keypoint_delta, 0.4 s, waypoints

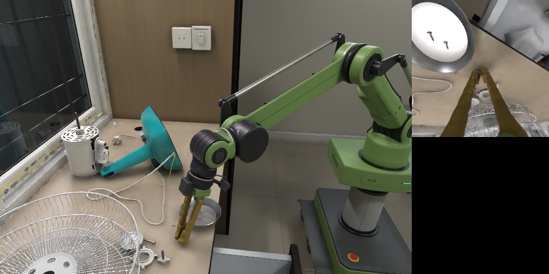R -65 586 558, -29 94 -19, 54 0 -84, 2. Camera 606, 0 46 89, 100 0 0

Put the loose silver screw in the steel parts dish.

R503470504503500497498500505
